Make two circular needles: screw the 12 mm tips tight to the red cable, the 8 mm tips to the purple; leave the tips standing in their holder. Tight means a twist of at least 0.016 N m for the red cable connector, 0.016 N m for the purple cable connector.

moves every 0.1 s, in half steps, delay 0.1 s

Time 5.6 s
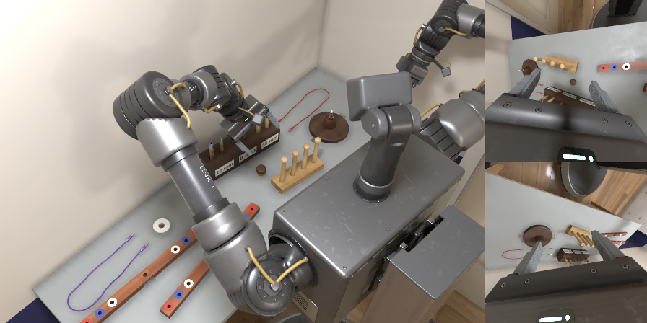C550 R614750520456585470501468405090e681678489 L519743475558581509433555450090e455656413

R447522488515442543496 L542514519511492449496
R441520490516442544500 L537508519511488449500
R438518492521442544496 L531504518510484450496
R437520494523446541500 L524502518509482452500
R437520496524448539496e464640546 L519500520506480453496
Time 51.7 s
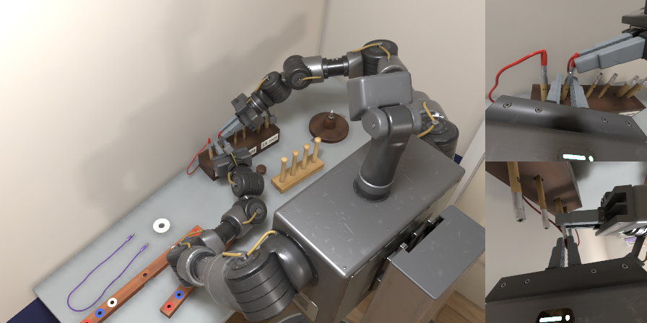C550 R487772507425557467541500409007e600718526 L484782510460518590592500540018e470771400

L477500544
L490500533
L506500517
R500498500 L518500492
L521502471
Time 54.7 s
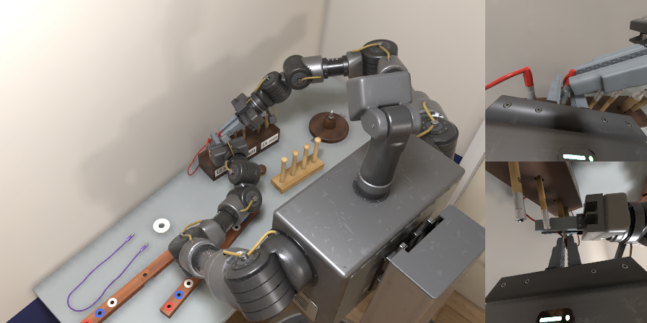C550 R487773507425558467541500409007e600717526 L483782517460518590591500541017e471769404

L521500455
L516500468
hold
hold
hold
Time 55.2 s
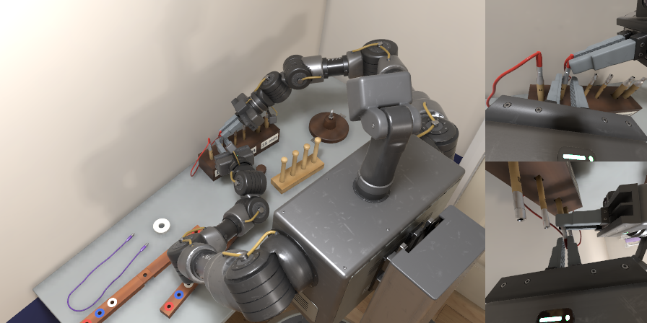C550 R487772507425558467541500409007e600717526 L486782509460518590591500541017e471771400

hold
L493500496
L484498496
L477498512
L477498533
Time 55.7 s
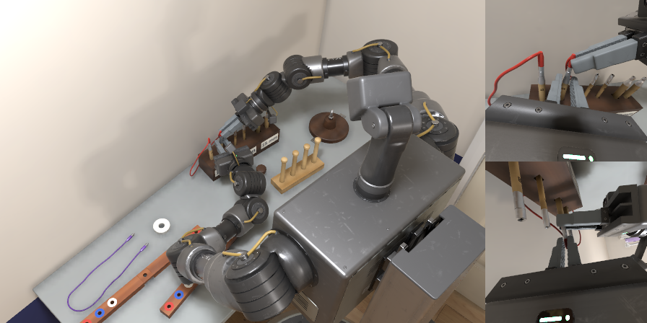C550 R487772507425557467541500409007e600717526 L485782509460518590591500541017e469771400

L477500544
L479500545
L492500534
L507500516
L518500492
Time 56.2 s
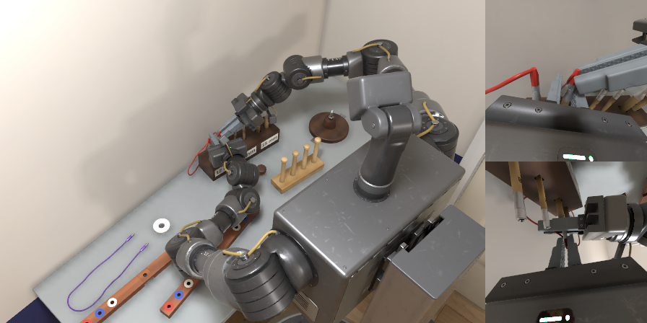C550 R487772507425557467540500409007e600717526 L481782517460518590591500541017e470769403

L519500471
L520500461
L518500460
R500502500 L509500473
R500504500 L499500486
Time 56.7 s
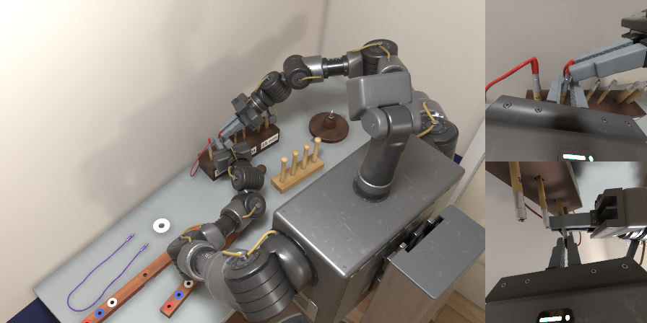C550 R487772507425557466541500409007e600717526 L485782512460518590591500541017e470770402

hold
hold
L498500499
L498500499500500500496
hold
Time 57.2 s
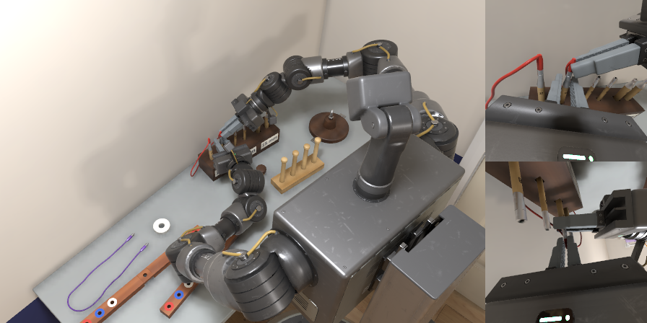C550 R487773507425557467540500409007e600718526 L485782510460518590591500541017e470771401

L500500500500500500497
hold
R500500500 L500500500500500500497
hold
R500500500500508500500
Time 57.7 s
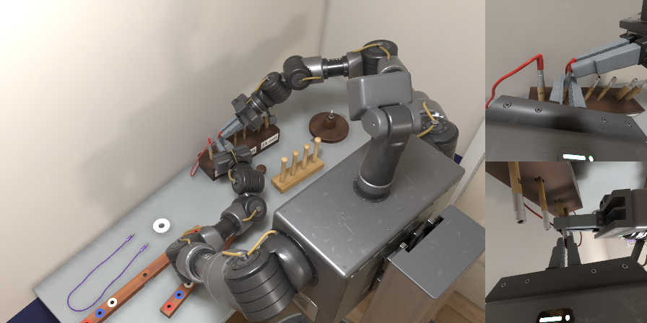C550 R487773507425557467540500409007e600718526 L485782510460518590591500540011e470771400

R500500500500524500500e516506500 L501498498500500500497
R500498500500538500500 L501498498
R501498498500544500500
R501500498500544500500
R500500500500542500500
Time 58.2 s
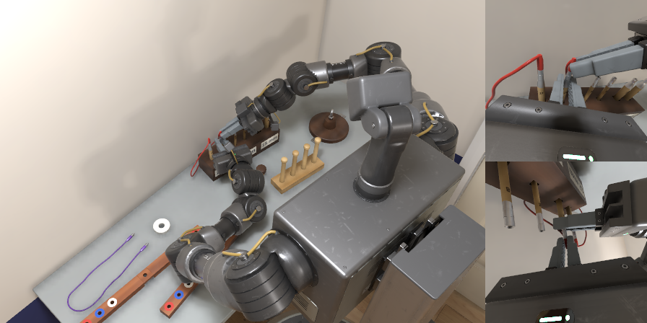C550 R487773507419558487516500401007e604721526 L485781510460518590592500540011e469771400

R500502500500534500500e494506499
R500500500
R500500500500506500512 L498500499502500501512
R500500500
L500500500
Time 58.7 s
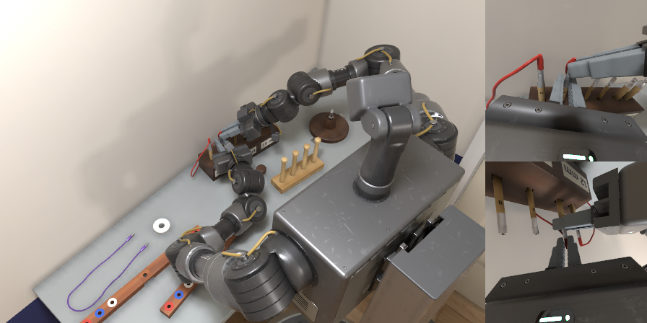C550 R487773507418557502497500400013e603721526 L485781510460517590592500540013e469771400

hold
hold
hold
hold
R522484499507496500500 L506498485
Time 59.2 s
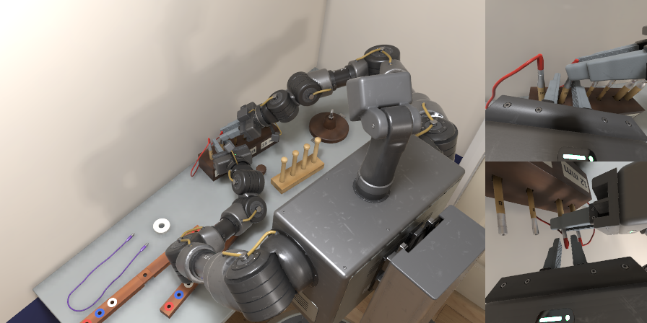C550 R487773507418557502497500400019e603721526 L485782510460517590592500540023e470771400

R542468499516490496500 L513494466
R555456497534478492500 L518492448498500499500
R551456495548470488500 L519490439496502500500
R539464497555466488500 L510492430486506501500e474502473
R526474499554466487521 L501492422477512503512e445478483
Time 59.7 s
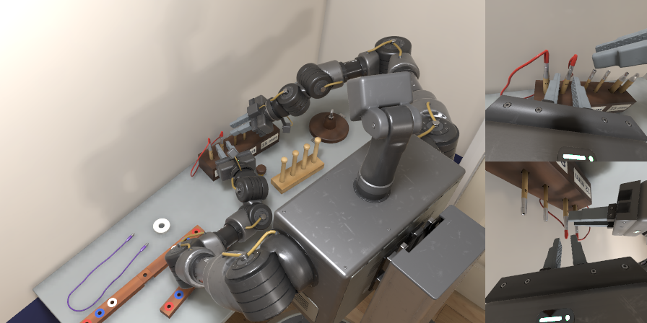C550 R498765506421561505513525404019e610711527 L488780500461519590592501539023e467773395

R519480499552466486500 L488494420467518504500e409438498
R514480499553462484500 L478500418459522507500e386420485
R510484499545466486500 L474502432462522506500e396432461
R505490499532476488500 L479502451473516503500e421458445
R503496499520486493500 L488502472483512502500
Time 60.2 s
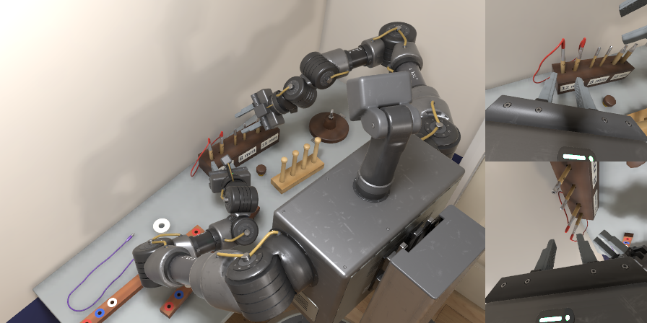C550 R502760506426566509543558430040e609703528 L485779481474543587597513522035e445760388

R500494500516488496500 L494498483487510502500
R502498501515488495500 L490502478487510502500
R501496498515488495500 L489502480490508501500
R501496498516490496500 L488504481493504500500
R501496498514492496500 L493502489496504500500
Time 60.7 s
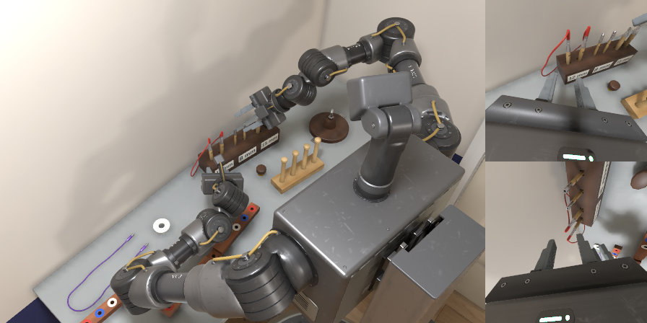C550 R502759506428568511552565444040e606700528 L482779476480551584598516514035e442764374

L496504495497502501500
R502500501501498498500
hold
hold
R496498502511490497500 L483498490497502501500e511518476
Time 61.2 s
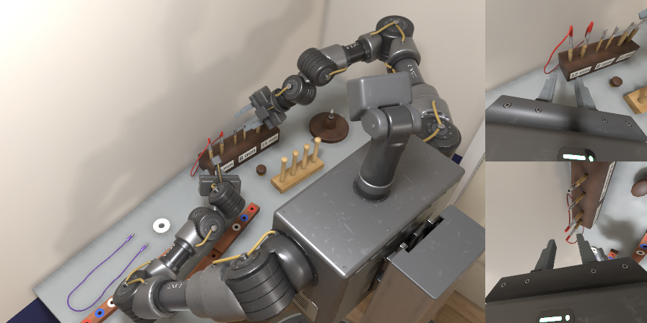C550 R502759506428569512555566449040e606700528 L481780476480552583598517513035e443766372

R494496503523482492500 L464500479496504500500e509522459
R492494502529476489500 L449504468493506500500e485494466
R493490500532474488500 L446508465490508501500e456458484
R494492503532474488500 L444508465487510502500e446440490
R495490501536470486500 L440514461481514501500
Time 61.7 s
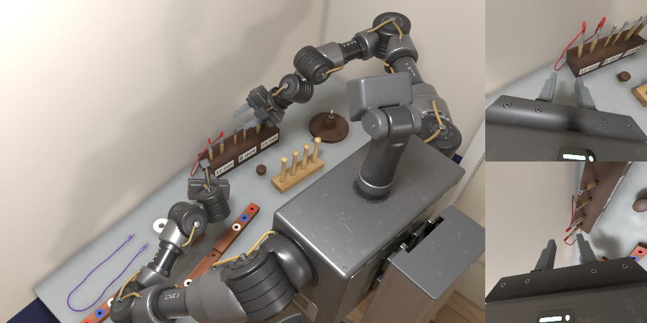C550 R501758507431571514565570470040e602696528 L473780470483555582598518508035e440765366

R495490501540464482500 L433518452477518500500
R492486498546458480500e466456492 L426520444473522503500
R492486498547456478500 L426522439473524503500
R493486496545454477500 L428522440471526502500
R495488497543456476500 L433524441470528499500
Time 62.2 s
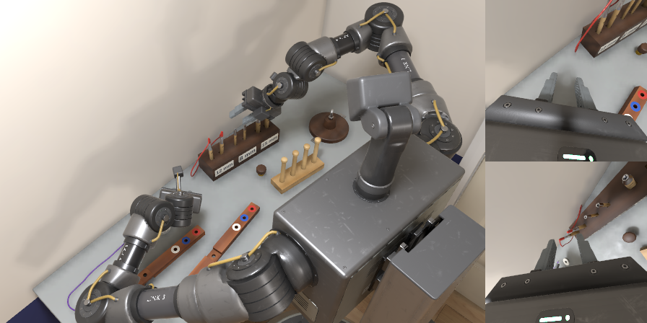C550 R499755507436575518577562517040e595688526 L457784459494569572598519490035e427749357

R496488500543456476500 L434524442470530499500
R496488500543454476500 L438526439471532497500
R494488499542454475500 L439530437471534497500
R495490497540454474500 L444530438472534496500
R497492498536456477500 L455530442475532495500e487464499
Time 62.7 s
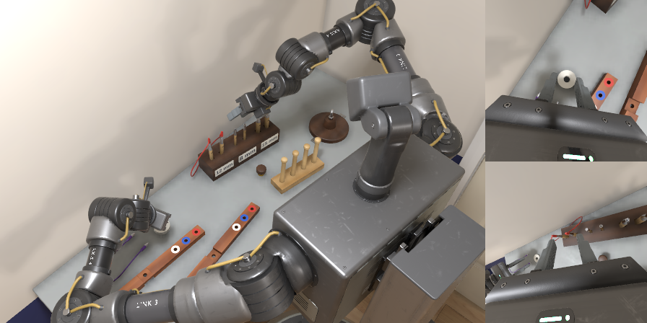C550 R498752507443579524570531564040e586679523 L441791443511585552591512461035e421738348

R497496498531460478500 L463530449478530494500e485458505
R498498499523470483500 L477528459483522497500e487464506
R498502499517478487500 L489524471489514498500e493478505
R500502500 L499516481494508499500
R500500500504496498500
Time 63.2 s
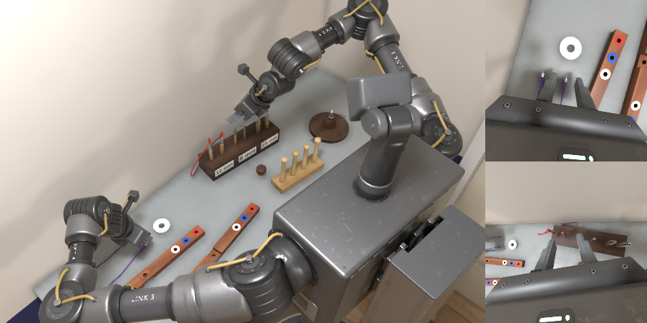C550 R497751506449582527548501588040e580674519 L433798431524591533580500440035e418730348

hold
hold
L498510499500498500496
L499520497
L500530496
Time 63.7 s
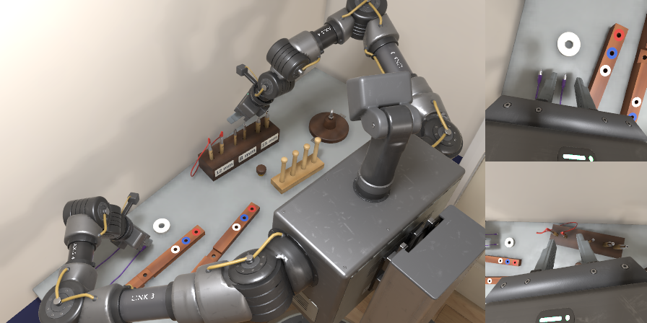C550 R497751506449582527547500588040e580674519 L433800430525591532580499440035e419730348

L499530497500500500496
L499528497
L500522500500500500495
L500516500
L500510500
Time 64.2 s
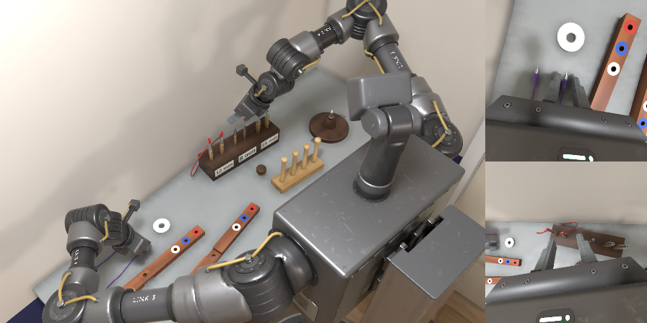C550 R497751506449582527548500588040e580674519 L433806430525591532580499440022e420733348

hold
hold
L502500501499500502496
hold
L500500500500500500496
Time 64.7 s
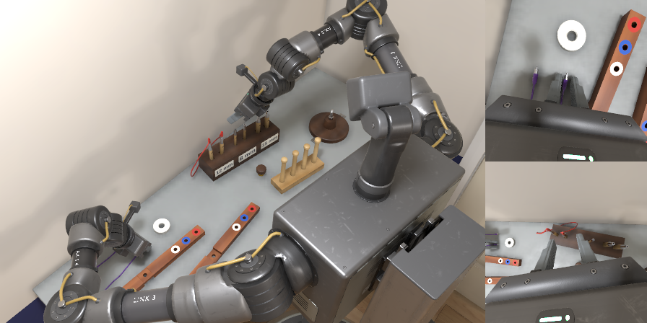C550 R497751506449582527548500588040e580674519 L433807430524592532580500440018e420734348

hold
L500500500500498500496
hold
L500500500500500500497
hold
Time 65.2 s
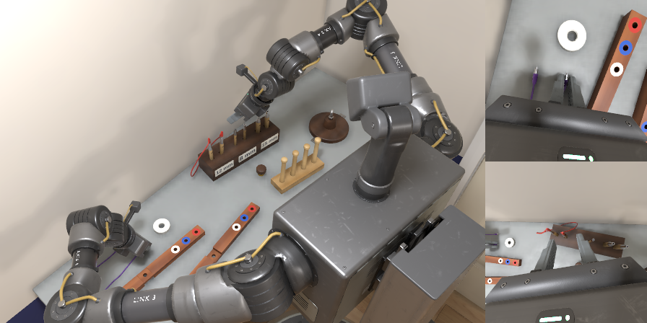C550 R497751506449582527548500588040e580674519 L433807430524592532580499441008e420734348

hold
hold
L501472498499494502500
L503448502497484501500
L511438520492466502500
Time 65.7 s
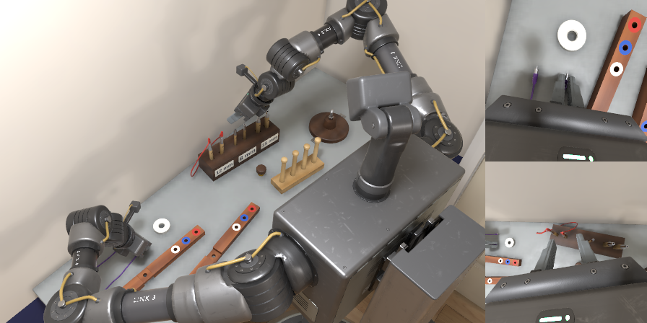C550 R497751506449582527548500588040e580674519 L433804430523592532582500442008e419732347

L521450540489448503500e490468545
R502500501 L527470557489440503500e492462569
L531486566489436503500e497464586
L532496569492434502500e506472598
L530498568495434504500e513472602
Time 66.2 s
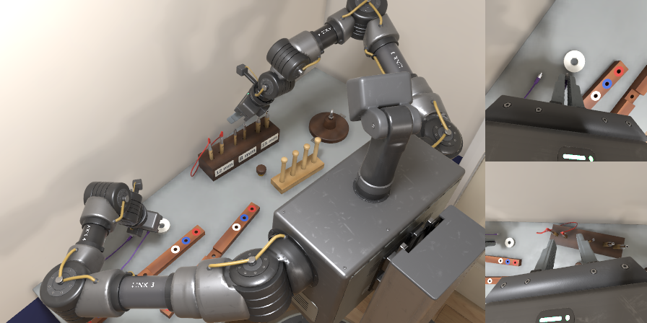C550 R497751506449582527548500588040e580674519 L437796440509594532598498479008e418725360

L530498568498434503500e519468603
L530500568500434504500e525460609
L530500568501436505500e535460612
L531500571506436506500e548458617
L532504573509436505500e558462616
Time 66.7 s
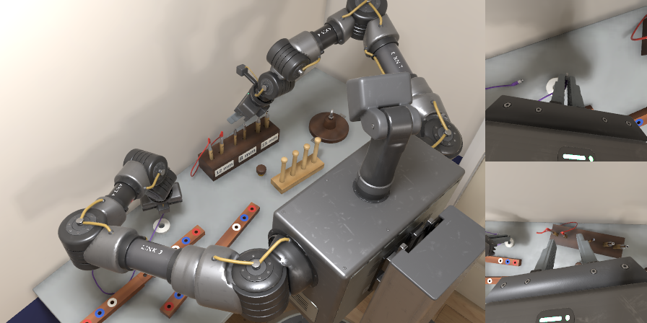C550 R497751506449582527548500588040e580674519 L445796458486595528592502539008e425715392

L529512570510436506500e567470612
L522530554510446506500e562494589
L516546537509456505500e550520561
L507554516505474503500e532532532
L502544504503488502513
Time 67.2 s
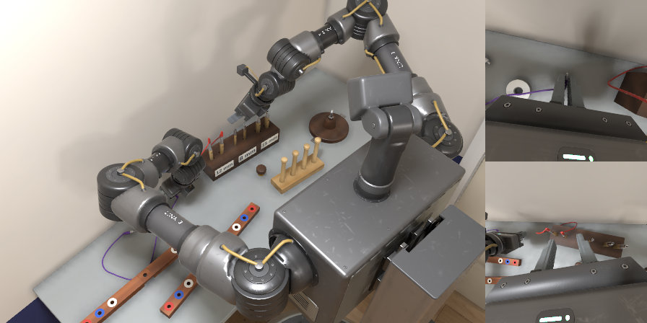C550 R497751506449582527548500588040e580674519 L451803472470592525565501576008e438715411

L499526497
L501510498
L500500500
R498500496 L500498500
R480502479e469492487 L500486500
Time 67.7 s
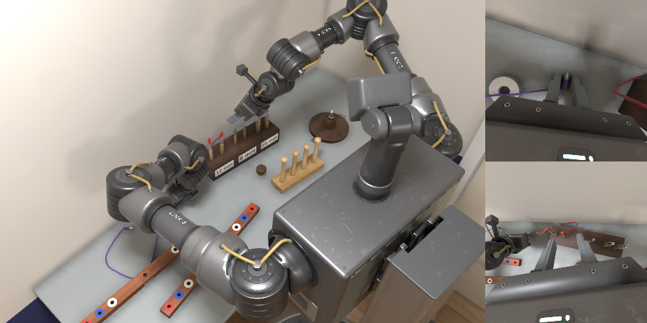C550 R497751506449582527548500588040e580674519 L451807472468591525563501577021e439717411

R458506460500502500500e439490474 L498474499
R435514440500504500500e407496458 L495460493501508498500
R419526428500506500500 L488452484504516498500
R411538426500508500500 L477448468507530500500
R411546430500510500500 L466448455509542501500
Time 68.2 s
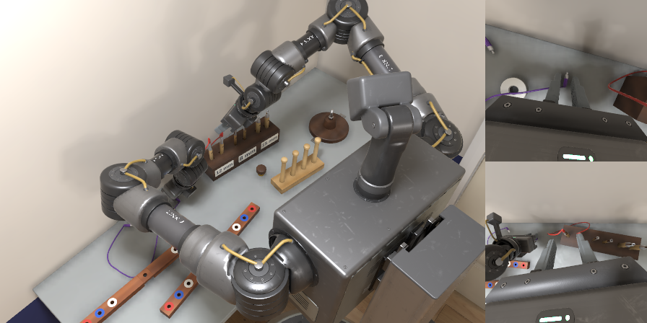C550 R483755494450582529550500586040e558675509 L450799471471591529569499573021e433711405

R417556436500510500500 L461454443511548502500
R419564440500510500500 L459460439513548501500
R424574447502510501500 L458466437516548504500
R428582452502512501500e423564426 L455470437517548507500
R436592459502510501500e432574429 L453474436517546507500
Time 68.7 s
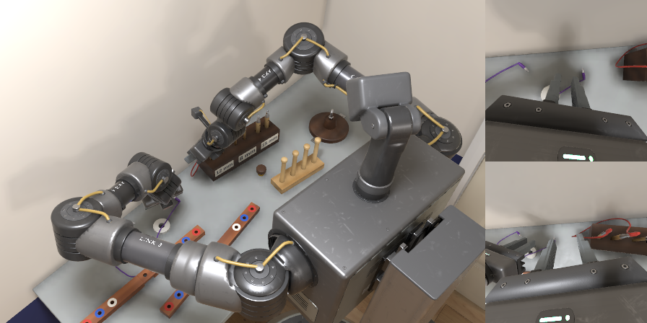C550 R465769480453582532557500582040e538685495 L441789458483587546590495543021e419707379

R444596465500510500500e445576431 L453478436517544507500
R460596477 L456482440517540507500
R472588484501504503500e479580467 L460486445516534509500
R487570495501502503500e494574483 L467488458512522507500
R497552498e501558494 L477494471507514504500
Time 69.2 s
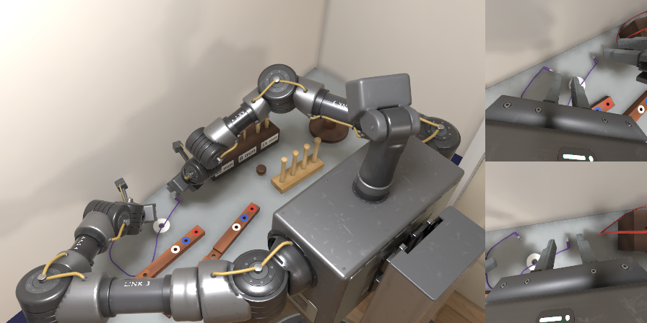C550 R452791472456582536563500578040e526704480 L430784442496579562600498509021e414708344

R501530503e503528502 L487500486
hold
hold
hold
hold
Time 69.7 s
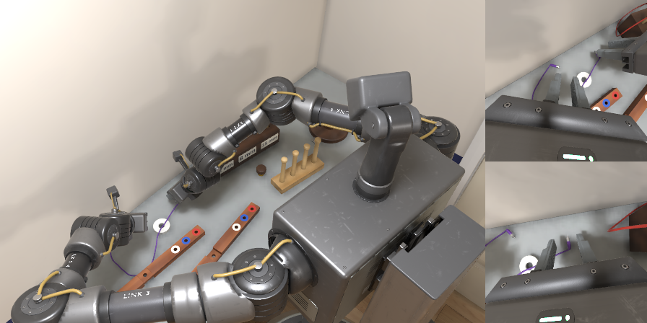C550 R451799472455582536563500578040e526711479 L426784438498577564600500503021e415708336

hold
hold
hold
hold
hold
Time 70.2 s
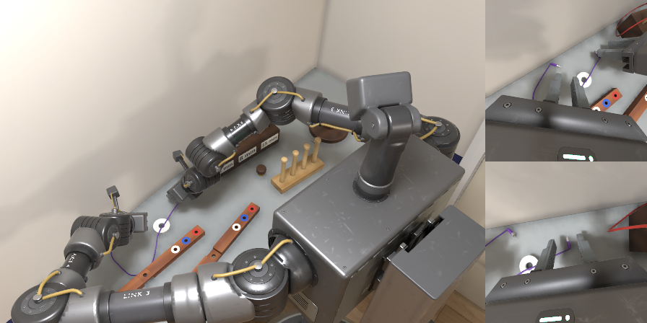C550 R452798472455582536563500578040e526711479 L426784438498577564600500503021e415708336

hold
hold
hold
hold
hold
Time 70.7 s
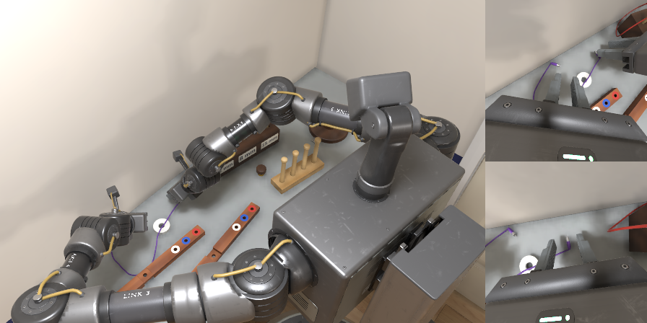C550 R452798472455582536563500578040e526711479 L426784438498577564600500503021e415708336

hold
hold
hold
hold
hold
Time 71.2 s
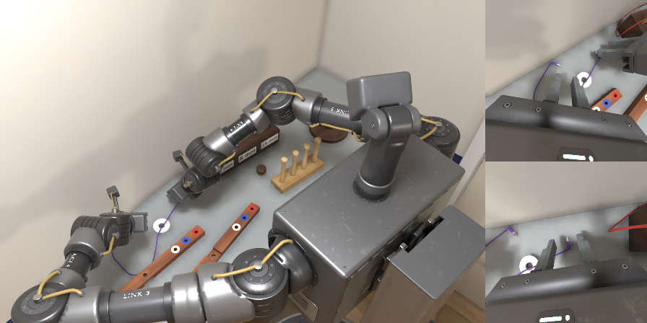C550 R452798472455582536563500578040e526711479 L426784439498577564600500503021e415708336

hold
hold
hold
hold
hold
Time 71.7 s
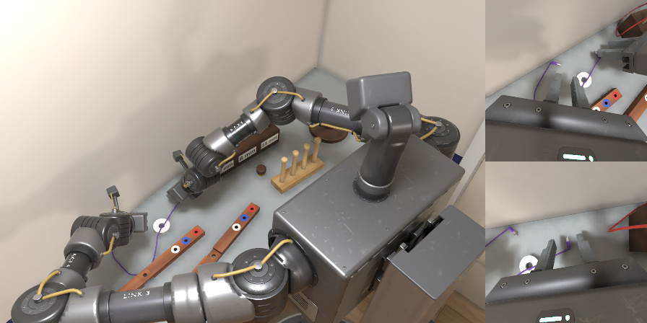C550 R452798472455582536563500578040e526711479 L426784438498577564600500503021e415708336

hold
hold
hold
hold
hold
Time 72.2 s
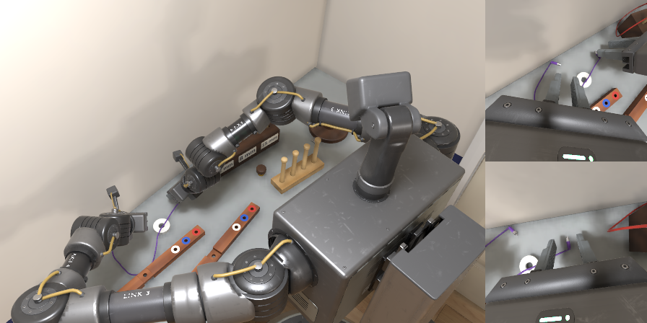C550 R452798472455582536563500578040e526711479 L426784438498577564600500503021e415708336

hold
hold
hold
hold
hold
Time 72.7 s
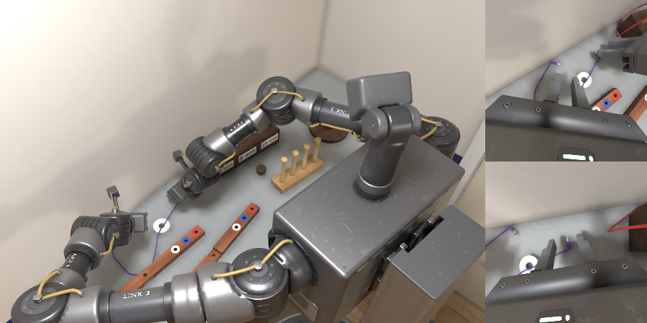C550 R452798472455582536563500578040e526711479 L426784438498577564600500503021e415708336

hold
hold
R501510498500500500486
R502520497
R502530497
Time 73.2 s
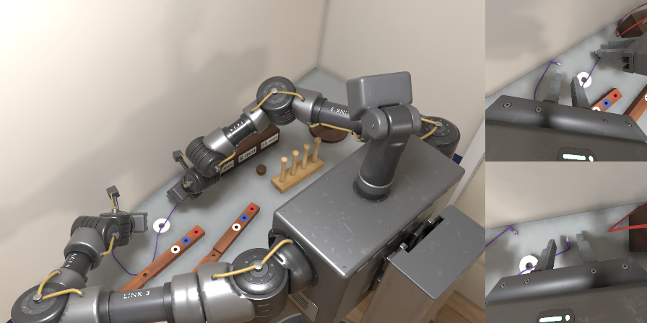C550 R452800472455582536563500578035e526713478 L426783438498577564600500503021e415708336

R501530498e504530500
R503528499e509534505
R502522501e509530505
R502516501
R500510500
